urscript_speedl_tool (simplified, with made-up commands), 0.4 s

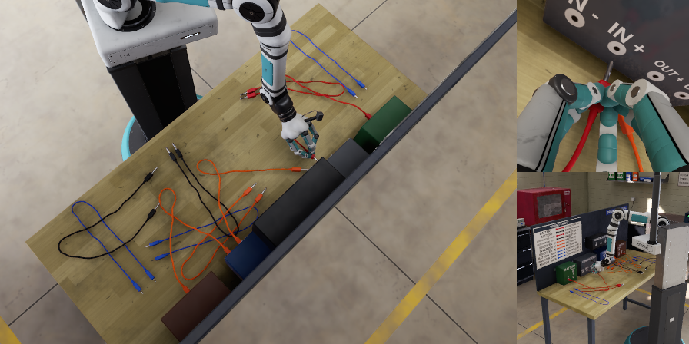R 225 1296 493, 53 62 -57, -83 24 -51, 7, tips 0 -8 144, 5 0 142, 9 9 146, -1 13 145, -10 -10 146. Base. Camera 1351, 4 95 31, 100 -4 0

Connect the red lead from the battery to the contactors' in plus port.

speedl(in_tool([0.011, -0.011, 0.016, -0.01, 0.08, 0.03]), a=5)
rq_move(255)
set_thumb([0.000, 0.000, 0.000])
set_index([0.000, 0.000, 0.000])
set_middle([0.000, 0.000, 0.000])
set_ring([0.000, 0.000, 0.000])
set_little([0.000, 0.000, 0.000])
set_base([0.000, 0.000, 0.000])
